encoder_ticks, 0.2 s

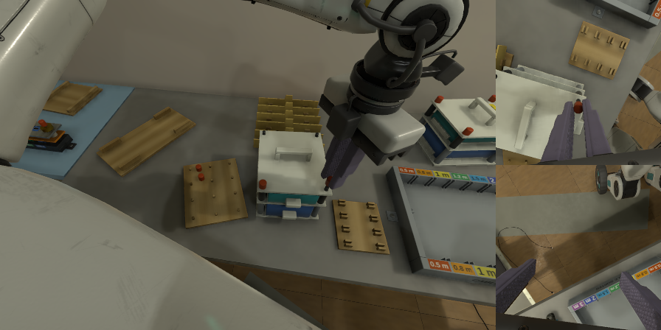R joints 139 88 -116 116 -78 109 -132, 329 -425 218, 0 0 -100, 30 95 0, 128. L joints 112 14 -105 96 -69 79 38, 420 17 157, 0 1 -100, -63 -78 -1, 14. Torso joints 332. Base. Head 29 52. Camera 136 36 495, 54 30 -78, 48 -88 0
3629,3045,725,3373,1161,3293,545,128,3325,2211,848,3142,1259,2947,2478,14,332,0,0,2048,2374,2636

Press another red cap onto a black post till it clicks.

3629,3045,725,3373,1161,3293,545,128,3312,2210,838,3148,1243,2933,2484,0,332,0,0,2048,2374,2635
